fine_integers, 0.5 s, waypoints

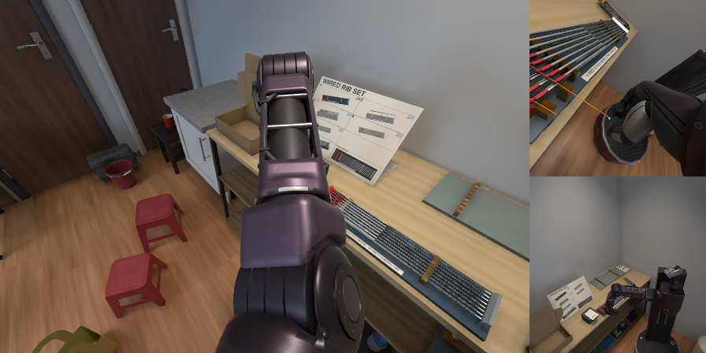R 65 -493 775, -4 -6 -100, -83 56 -1, 4, tips 14 27 90, 15 52 91, 6 36 63, -8 33 55, -18 33 50. Base. Head -72 42. Camera 76 -83 1331, 23 -70 -67, -95 -31 0
6546,-49297,77487,14411,-27193,607,436,1438,2711,9016,1512,5207,9148,560,3607,6251,-844,3328,5482,-1822,3272,5021,0,0,0,-12564,7347

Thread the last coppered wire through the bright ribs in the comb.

5071,-51547,77426,14414,-27204,537,437,1446,2718,9016,1522,5304,9165,558,3612,6266,-847,3343,5479,-1799,3275,5026,-1,1,0,-12542,7347
